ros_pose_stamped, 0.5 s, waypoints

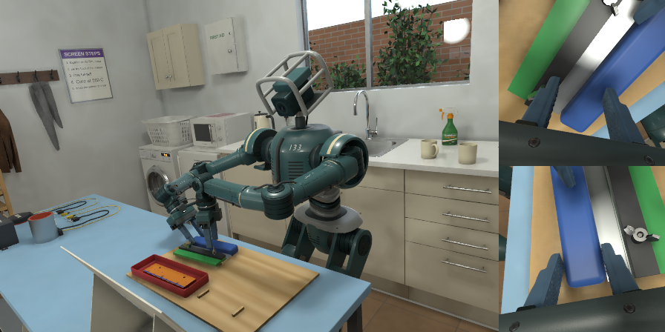R 435 -170 42, -21 59 -78, 95 33 -1, 45. L 431 -64 65, 1 1 -100, -75 -66 -1, 50. Base. Camera 937 938 599, -56 -79 -25, -80 59 -11
right_pose: {position: {x: 0.4351, y: -0.1703, z: 0.0421}, orientation: {x: -0.548, y: -0.766, z: -0.192, w: 0.275}}
right_gripper: {position: 0.0447}
left_pose: {position: {x: 0.4305, y: -0.0641, z: 0.0654}, orientation: {x: -0.912, y: 0.411, z: -0.001, w: 0.004}}
left_gripper: {position: 0.0500}
base: {forward: 0.0000, left: 0.0000, turn_left: 0.000}

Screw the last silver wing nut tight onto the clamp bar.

right_pose: {position: {x: 0.4351, y: -0.1701, z: 0.0362}, orientation: {x: -0.549, y: -0.767, z: -0.190, w: 0.274}}
right_gripper: {position: 0.0311}
left_pose: {position: {x: 0.4227, y: -0.0277, z: 0.0643}, orientation: {x: -0.941, y: 0.339, z: 0.000, w: 0.003}}
left_gripper: {position: 0.0498}
base: {forward: -0.0001, left: 0.0001, turn_left: 0.000}
